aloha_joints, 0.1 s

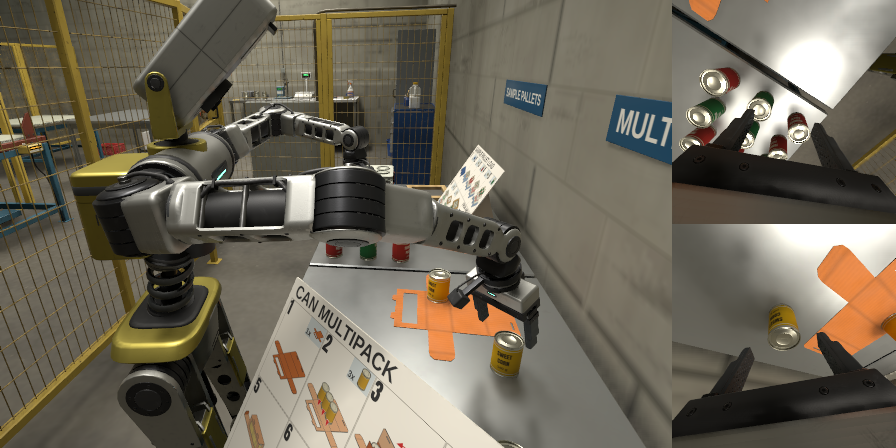R joints 99 20 -127 59 -64 46 0, 635 -151 108, 30 18 -94, -52 86 0, 88. L joints 111 70 -114 111 95 -83 -43, 400 329 172, 0 0 -100, -99 -14 0, 79. Torso joints 472. Base. Camera 301 -742 563, 4 93 -37, 100 -5 -2
[1.942, 1.217, -1.997, 1.935, 1.658, -1.454, -0.743, 0.72, 1.731, 0.350, -2.214, 1.034, -1.109, 0.811, -0.005, 0.80, 0.472, 0.000, 0.000, 0.000]

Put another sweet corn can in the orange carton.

[1.941, 1.216, -1.997, 1.933, 1.659, -1.453, -0.744, 0.72, 1.674, 0.315, -2.200, 0.957, -1.104, 0.805, -0.038, 0.80, 0.472, 0.000, 0.000, 0.000]
